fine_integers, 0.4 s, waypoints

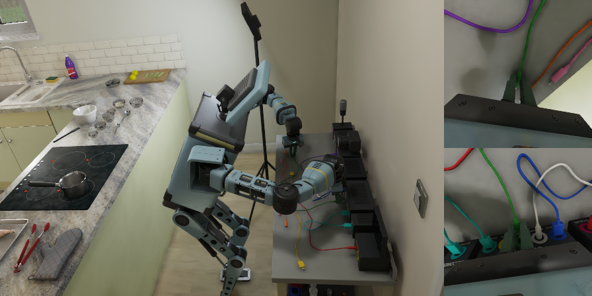R 601 -138 48, 13 0 -99, 0 100 0, 11. L 404 292 17, -4 14 -99, -96 -27 1, 10. Base. Camera 412 -1521 1239, -19 83 -53, 98 14 -13
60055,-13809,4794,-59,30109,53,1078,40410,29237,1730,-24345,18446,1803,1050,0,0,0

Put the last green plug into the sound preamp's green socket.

60268,-13815,4817,-42,30127,40,0,40411,29226,1594,-24371,18478,1799,0,-8,1,-2
